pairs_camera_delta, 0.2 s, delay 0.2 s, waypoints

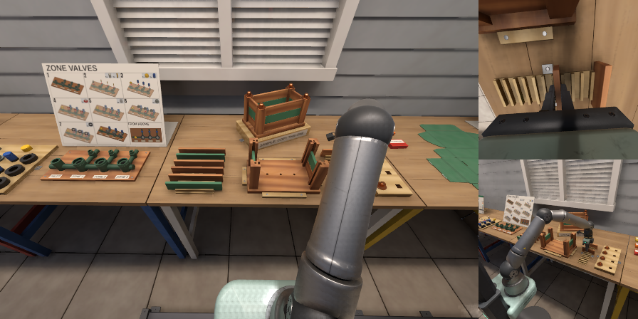R 450 16 809, 0 71 71, 1 -71 71, 10. Base. Camera 1446, 0 -71 -71

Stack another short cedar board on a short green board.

position x=-10 y=-35 z=-35 rotation rx=+0.0 ry=-4.5 rz=-4.5 grip=-10 | base forward=+0 left=+0 turn_left=+0.0
